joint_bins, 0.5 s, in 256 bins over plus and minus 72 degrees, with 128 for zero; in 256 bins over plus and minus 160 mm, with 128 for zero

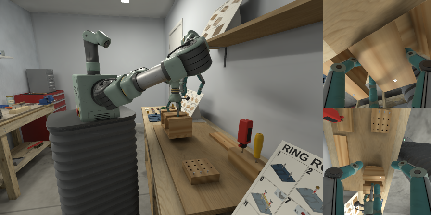R joints 125 54 -94 106 -115 137 51, 413 -297 362, 0 0 -100, -68 73 0, 75, tips 0 -45 146, 39 23 147, -39 23 147. L joints 102 6 -104 76 -105 97 -74, 542 -14 166, 0 0 -100, -35 -94 0, 85, tips 0 73 145, 29 -28 146, -25 -29 145. Torso joints 405. Base. Camera -122 -877 462, 52 82 -22, 84 -54 -1

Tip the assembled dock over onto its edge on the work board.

128 128 128 128 128 128 128 134 128 128 128 128 128 128 128 128 128 128 128 128 128 128 128 128 126 128 128 128 128 128 128 128 128 128 128 125 121 129
